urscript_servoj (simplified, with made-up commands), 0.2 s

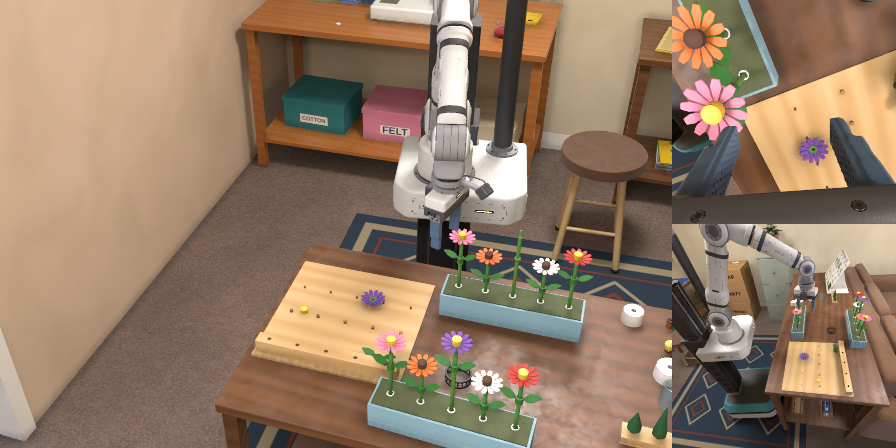R joints -3 16 108 0 57 -62, 530 29 247, -1 0 -100, 91 -42 -1, 68. Torso joints 521. Base. Camera 1943 80 1279, -80 -16 -58, -18 98 -3
servoj([-0.0605, 0.2754, 1.8882, 0.0044, 0.9870, -1.0763])
rq_move(98)
set_torso([0.521])
set_base([0.000, 0.000, 0.0000])

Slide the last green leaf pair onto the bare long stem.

servoj([-0.0188, 0.3543, 1.8274, 0.0060, 0.9687, -0.9534])
rq_move(53)
set_base([0.000, 0.000, -0.0004])
